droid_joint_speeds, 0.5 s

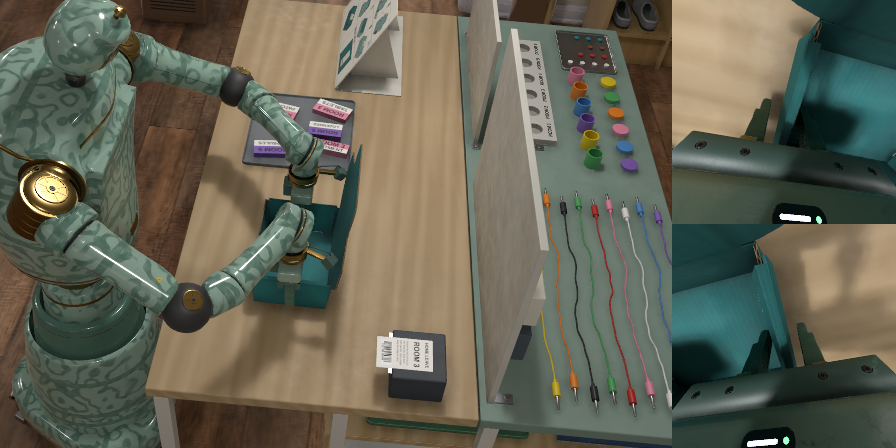R joints 70 21 -73 85 100 -116 98, 517 -103 38, 1 -4 -100, 0 -100 4, 36. L joints 67 26 -67 88 99 -119 95, 519 138 39, 1 3 -100, -1 -100 -3, 35. Torso joints 287. Base. Camera 611 -1272 1476, 0 70 -72, 100 7 6

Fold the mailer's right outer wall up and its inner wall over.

[0.25, 0.05, 0.01, 0.14, 0.40, -0.26, 0.25, 0.68, 0.28, 0.08, -0.05, 0.16, 0.42, -0.21, 0.25, 0.68, 0.000, 0.000, 0.000, 0.000]
